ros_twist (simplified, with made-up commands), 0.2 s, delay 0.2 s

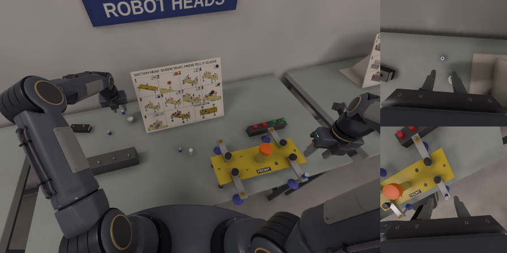R 330 -419 1066, 0 0 -100, -10 -100 0, 50. L 625 370 939, 21 5 -98, 27 -96 0, 38. Base. Head 1 54. Camera 47 2 1596, 59 2 -81, 3 -100 0

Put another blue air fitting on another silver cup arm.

right_twist: {linear: {x: 0.000, y: 0.000, z: 0.000}, angular: {x: 0.00, y: 0.00, z: 0.00}}
right_gripper: {position: 0.050}
left_twist: {linear: {x: 0.034, y: 0.017, z: -0.017}, angular: {x: 0.00, y: 0.00, z: 0.00}}
left_gripper: {position: 0.038}
cmd_vel: {linear: {x: 0.000, y: 0.000}, angular: {z: 0.00}}
head: {pan: 0.00, tilt: 0.00}
